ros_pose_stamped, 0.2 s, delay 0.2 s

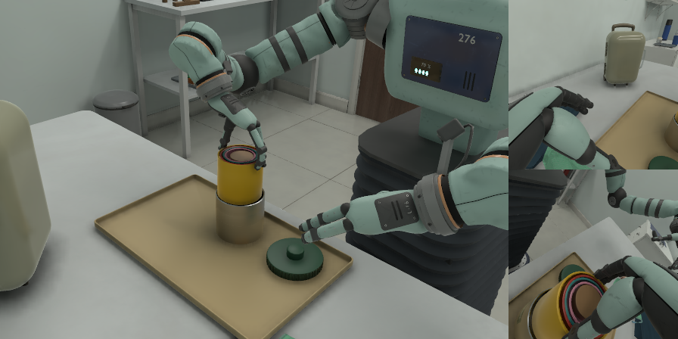R 480 -162 175, -2 -2 -100, -17 98 -2, 78, tips 12 -8 104, 18 83 106, 4 83 105. L 564 135 226, -24 -67 -71, -94 34 0, 81, tips 13 10 103, 18 -89 104, 3 -90 105. Base. Camera 974 423 573, -58 -65 -49, -75 66 3
right_pose: {position: {x: 0.4799, y: -0.1617, z: 0.1749}, orientation: {x: 0.086, y: -0.996, z: 0.009, w: 0.010}}
right_gripper: {position: 0.0783}
right_thumb: {thumb_x: 0.0119, thumb_y: -0.0078, thumb_z: 0.1040}
right_index: {index_x: 0.0179, index_y: 0.0834, index_z: 0.1060}
right_middle: {middle_x: 0.0037, middle_y: 0.0827, middle_z: 0.1053}
left_pose: {position: {x: 0.5640, y: 0.1353, z: 0.2265}, orientation: {x: 0.531, y: -0.755, z: 0.219, w: 0.316}}
left_gripper: {position: 0.0806}
left_thumb: {thumb_x: 0.0127, thumb_y: 0.0103, thumb_z: 0.1033}
left_index: {index_x: 0.0178, index_y: -0.0890, index_z: 0.1043}
left_middle: {middle_x: 0.0035, middle_y: -0.0895, middle_z: 0.1053}
base: {forward: 0.0000, left: 0.0000, turn_left: 0.000}

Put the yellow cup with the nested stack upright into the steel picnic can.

right_pose: {position: {x: 0.4793, y: -0.1617, z: 0.1196}, orientation: {x: 0.086, y: -0.996, z: 0.009, w: 0.010}}
right_gripper: {position: 0.0632}
right_thumb: {thumb_x: 0.0130, thumb_y: 0.0390, thumb_z: 0.1031}
right_index: {index_x: 0.0165, index_y: 0.0579, index_z: 0.1079}
right_middle: {middle_x: 0.0047, middle_y: 0.0614, middle_z: 0.1032}
left_pose: {position: {x: 0.5639, y: 0.1352, z: 0.2266}, orientation: {x: 0.531, y: -0.755, z: 0.219, w: 0.316}}
base: {forward: -0.0001, left: 0.0001, turn_left: 0.000}
